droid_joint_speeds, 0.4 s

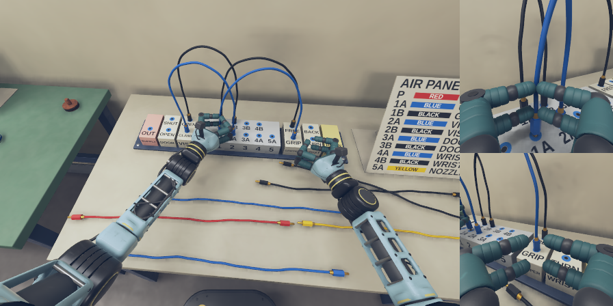R joints -12 24 -6 97 132 -13 -20, 550 -234 111, 94 35 -6, 35 -94 -1, 15, tips 19 -16 109, 19 16 109, -19 15 109, -19 -15 109. L joints 19 8 -32 67 -1 13 105, 640 24 117, 87 -50 3, -50 -87 -2, 0, tips 19 8 109, 19 -8 109, -19 -10 110, -19 9 109. Torso joints 753. Base. Head 0 54. Camera 124 -1 643, 58 0 -81, 0 -100 0

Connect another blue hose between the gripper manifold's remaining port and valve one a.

[0.00, 0.00, 0.00, 0.00, 0.00, 0.00, 0.00, 0.87, 0.000, 0.000, 0.000, 0.000, 0.000, 0.000, 0.000, 0.000, 0.000, 0.000, 0.000, 0.000, 0.00, 0.00, 0.00, 0.00, 0.00, 0.00, 0.00, 1.00, 0.000, -0.007, -0.004, 0.000, 0.010, -0.009, 0.000, 0.011, -0.008, 0.000, -0.010, -0.008, 0.000, 0.000, 0.000, 0.000, 0.00, 0.00]
